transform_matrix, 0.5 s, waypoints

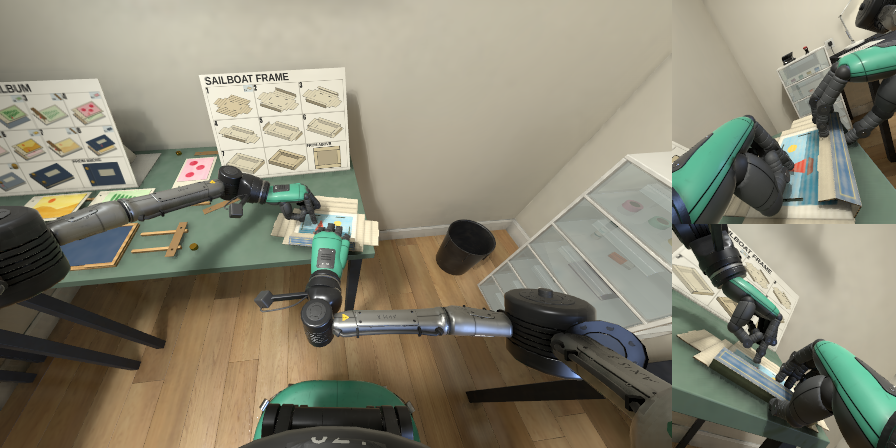R 468 31 32, 66 -5 -75, 75 -7 66, 21, tips 15 28 125, 21 64 125, 4 63 126, -13 62 121, -28 58 109. L 546 69 27, -12 -49 -87, -26 86 -45, 0, tips 21 -44 80, 18 -48 125, 6 -44 74, -10 -40 66, -23 -39 59. Base. Head 1 41. Camera 156 2 489, 63 1 -77, 1 -100 0
right matrix: 0.080 0.750 0.657 0.468 0.997 -0.066 -0.046 0.031 0.008 0.658 -0.753 0.032; gripper: 0.021; thumb: 0.015 0.028 0.125; index: 0.021 0.064 0.125; middle: 0.004 0.063 0.126; ring: -0.013 0.062 0.121; little: -0.028 0.058 0.109
left matrix: -0.959 -0.259 -0.116 0.546 -0.172 0.856 -0.488 0.069 0.225 -0.448 -0.865 0.027; gripper: 0.000; thumb: 0.021 -0.044 0.080; index: 0.018 -0.048 0.125; middle: 0.006 -0.044 0.074; ring: -0.010 -0.040 0.066; little: -0.023 -0.039 0.059
base: 0.000 0.000 0.000
head: 0.013 0.716

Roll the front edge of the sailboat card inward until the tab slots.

right matrix: 0.082 0.581 0.809 0.462 0.997 -0.055 -0.061 0.031 0.009 0.812 -0.584 0.027; gripper: 0.006; thumb: 0.016 0.033 0.124; index: 0.021 0.063 0.125; middle: 0.004 0.060 0.125; ring: -0.012 0.062 0.121
left matrix: -0.970 -0.241 -0.043 0.548 -0.182 0.827 -0.532 0.076 0.164 -0.508 -0.845 0.014; thumb: 0.021 -0.045 0.080; middle: 0.006 -0.044 0.075
head: 0.015 0.716
